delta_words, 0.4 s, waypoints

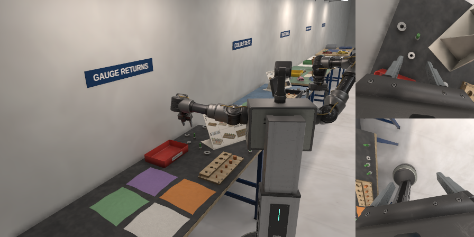R 954 563 1778, 0 100 0, 99 0 -16, 110. L 40 798 2020, 19 91 38, 90 0 -44, 60. Base. Camera 985, -2 34 94, 100 5 0

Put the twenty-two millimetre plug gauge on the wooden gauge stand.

R right 0 L right 56 down 89 away 92 tipaway 0 B500500500
